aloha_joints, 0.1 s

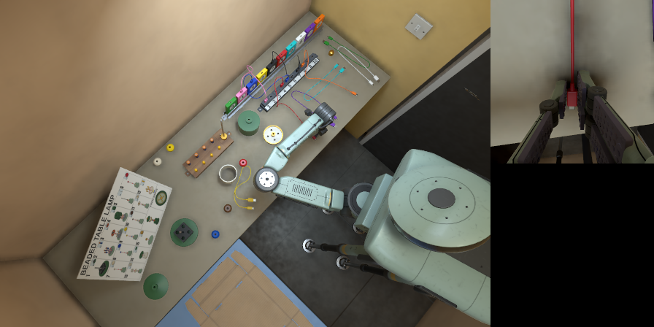R joints -21 93 85 128 -97 -92 98, 490 -256 18, -3 1 -100, -43 -90 1, 12. Torso joints 607. Base. Camera 552 328 1440, 10 -21 -97, -87 -49 1
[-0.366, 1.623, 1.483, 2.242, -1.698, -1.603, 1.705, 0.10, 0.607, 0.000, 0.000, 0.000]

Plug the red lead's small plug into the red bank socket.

[-0.366, 1.623, 1.489, 2.240, -1.697, -1.606, 1.705, 0.00, 0.607, 0.000, 0.000, 0.000]
